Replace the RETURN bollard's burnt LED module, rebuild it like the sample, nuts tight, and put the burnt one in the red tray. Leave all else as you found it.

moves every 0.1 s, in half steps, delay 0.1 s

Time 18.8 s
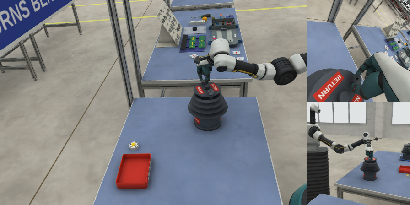C534 R543674547500600500449500586011t515529624i515566625m507544567r490540560l479540554e627660526

R502496500500388500500m500500497r500501498l500500498
R502496500500388500500
R502496500500388500500
R502496499498388500500m500501498r499501499l500501499
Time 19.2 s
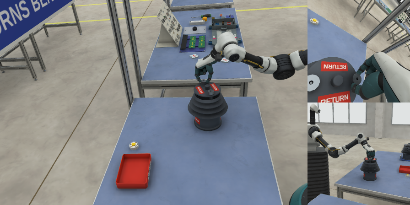C534 R543674547500600501402500520011t516529624i515565625m507544564r491541558l479540552e636665551

R502496499498388500500
R502496499498394501500
R502494499498400501500r500501499l500501499
R502494500498406500500
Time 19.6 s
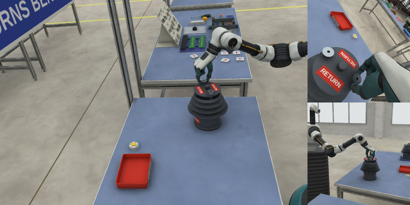C534 R543674547500600501413501450011t516529624i515566625m507545563r490542557l478541551e636656560

R502494499498434500500
R502496499498468501500
hold
hold
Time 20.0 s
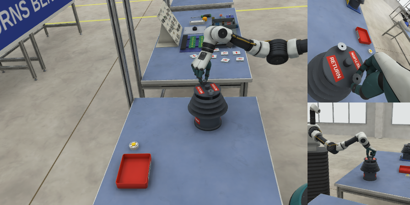C534 R543674547500600500432500427011t516529624i515566625m507545563r490542556l478542550e632651557

R502496499500500500500
hold
hold
R504496499500506500500t500509498i501493498
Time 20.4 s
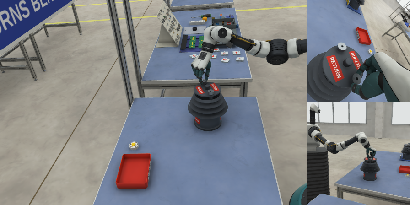C534 R543674547500600500432500427011t516529624i515566625m507545563r490542556l478542550e632651557

R504496499500516500500t500502500i500499500
R504496499500546500500t500498500i500502500
R502496499502574500500t501496500i500504500
R504496499500594500500t501493500i500506500m500499502r500499501l500499501
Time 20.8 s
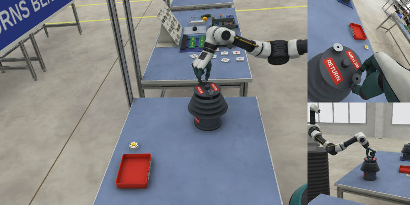C534 R543674547500600500419500442014t515527625i515567625m507545563r490542556l478542550e634653559

R505496497500602500500t500494500i500506500m500499506r500497503l501497503
R505496497500608500500t499496500i500503500r500499506l500499504
R503496497500610500500m500500506r500499505l500499503
R501496496500610500500m500500506r500500504l500500505
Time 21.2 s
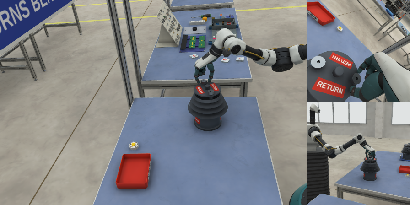C534 R543674547500600500400500507022t516521624i515573625m507544568r490540560l478540554e638662557

R503498497500610498500
R503498497500610498500r500500502l501500504
R504496499502610499500m499500502r500500502
R505496497502604499500r500500502
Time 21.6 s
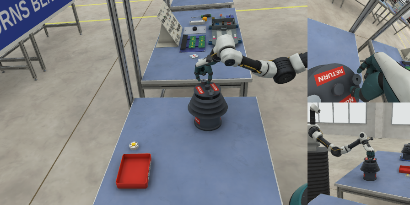C534 R543674547499600499438500578023t515521624i515573625m506544574r490540564l479539559e630663532

R505496497502598499500m500500501r500500502
R505496497500580498500
R505496497500548498500
hold
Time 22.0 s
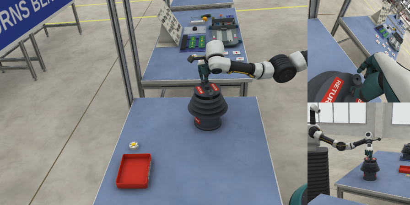C534 R543674547500600500487500599023t515521624i515573625m506544574r490540566l479539559e623651520

R504496499
hold
Rt500504500i500497500
Rt500505500i500496500
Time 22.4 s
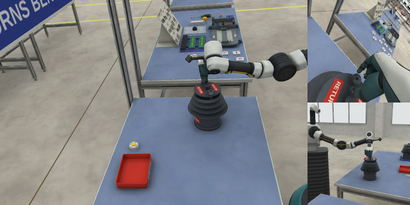C534 R543674547500600500488500599022t515521624i515572625m506544574r490540566l479539559e623651519

Rt500505500i500496500
Rt500505500i500496500
Rt500504500i500496500
Rt500504500i500496500
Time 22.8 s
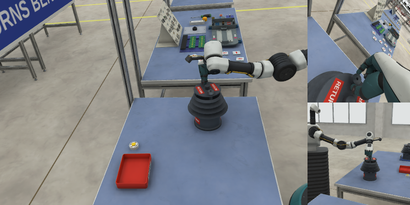C534 R543674547500600500488500599014t515527625i515568625m507544574r490540566l479539559e623651519

Rt500502500i500499500
Rt500507498i500494498m500500498r500501499l500500499
Rt500512497i501488497m500500497r500500497l500500497
Rt501514496i502486496m500500497
R504496501502498500500t501515496i502486496m500500497r500500497
R504496501500474500500m500500497r500500497l501501498
R504496501500440502500m500500497r500500497l501501498
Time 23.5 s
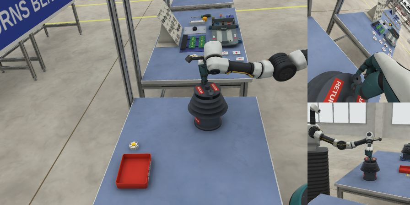C534 R543674547500600500486500599011t515528624i515566625m507544571r490540562l479539556e624653520

R504496501500414502500m500500497r500500497l501501498
R504496501500400500500m500500497r500500497l500500498
R502496500500392500500
R502496500500388500500t500515496m500500497r500501498l500500498
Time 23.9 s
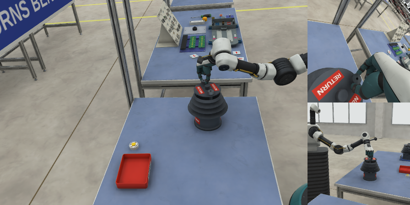C534 R543674547500600500434500575011t516528624i515566625m507544567r490540559l479540554e631665535

R502496499500388502500
R502496499498388500500
R502496499498388500500i502487497m500501498r499501499l500501499
R502496499498390500500
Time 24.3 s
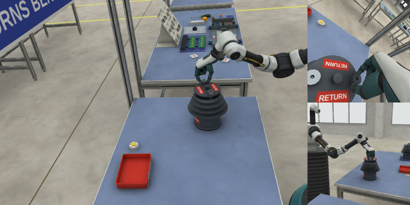C534 R543674547501600501401501510011t515529624i515566625m507544564r490541558l479540552e638663555

R502496499498392501500
R502496499498400501500r500501499
R500496498498406500500
R502496499498434500500
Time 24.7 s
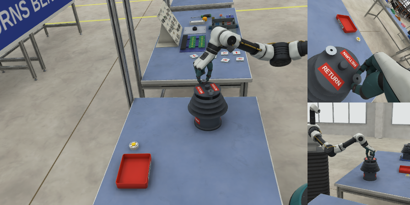C534 R543674547500600501413500450011t515529624i515566625m507545563r490542557l478541551e637656560

R503496497498468500500
hold
hold
R502496499500506502500t501513497i502489497r500501499
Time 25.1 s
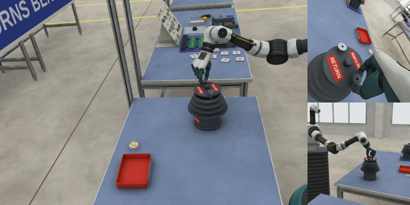C534 R543674547500600500432500427012t515529625i515566625m507545563r490542556l478541551e632651557

R502496499500516502500t500505499i501495499
R502496499500546500500t500499500i500501500r500499500
R504496499500574500500t500497500i499503500r500499500
R504498499502596500500t501496500i499505500
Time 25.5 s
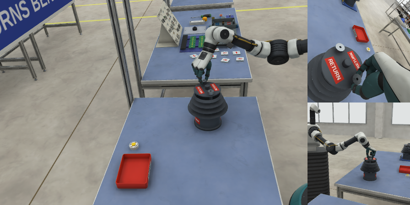C534 R543674547500600500419500441014t514527625i515566625m507545563r490542556l478541551e636655560

R504496499502604500500t501493500i500507500m500499504r500499502l500500502
R503496497500608500500t500495500i500504500m500499506r500499506l500499503
R503496497500610500500t500497500m500500506r500499505l501498506
R502496499500610500500m499500506
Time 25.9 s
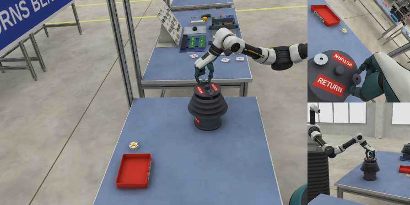C534 R543674547500600500400500498022t515521625i515572625m507544566r490541558l478541553e638662557

R502496499500610500500m499500505r500500502l500500503
R502496499500610498500m500500502r500500502l500500502
R505498497502610499500m500500502r500500502l500500502
R505496497502604499500m500500502r500500502
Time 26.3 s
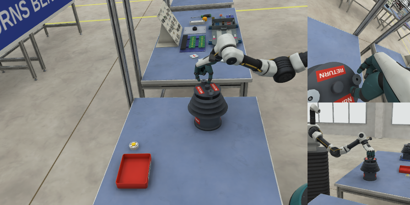C534 R543674547499600499425500566023t515520625i515573625m506544572r490540563l478540558e632665536

R505496497502598499500r500500502
R505494497500580498500r500500502
R505496497500546498500
hold
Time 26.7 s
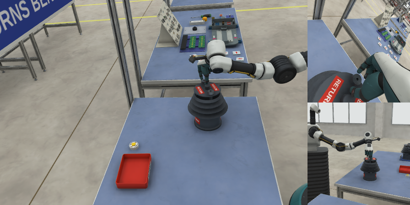C534 R543674547500600500480500598023t515520625i515573625m506544574r490540565l479540559e624654521

hold
hold
Rt500505500i500497500
Rt500506500i500495500
